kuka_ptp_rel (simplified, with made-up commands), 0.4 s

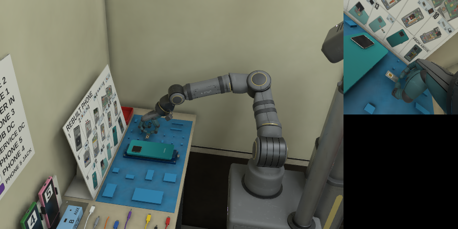R joints 86 58 81 103 114 -38 -159, 522 -162 21, 0 12 -99, 100 -7 -1, 6, tips 15 25 90, 15 50 91, 5 36 56. Torso joints 417. Base. Camera 265 979 928, 12 -81 -57, -99 -16 3

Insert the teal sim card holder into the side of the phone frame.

PTP_REL {A1 1.04, A2 -2.01, A3 0.79, A4 3.47, A5 -0.77, A6 1.23, A7 3.30}
GRIP(0.0)
SET_thumb({thumb_x 0.1, thumb_y 0.4, thumb_z 0.1})
SET_index({index_x 0.9, index_y -1.2, index_z -0.5})
SET_middle({middle_x 0.0, middle_y 0.6, middle_z -1.1})
